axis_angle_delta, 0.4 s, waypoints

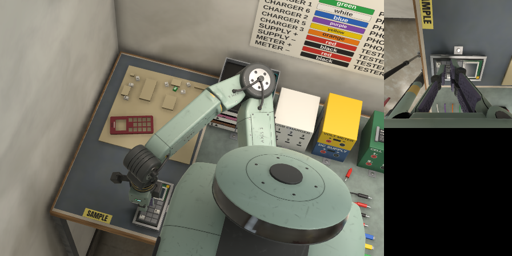R 258 302 61, 1 0 -100, 100 0 1, 9. Base. Camera -330 93 1525, 50 9 -86, 26 -97 5

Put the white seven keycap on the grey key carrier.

position: -1.1 0.0 -1.6; rotation: 0.15 0.82 -0.55 0.5; gripper: 0.9
base: 0.0 0.0 0.0
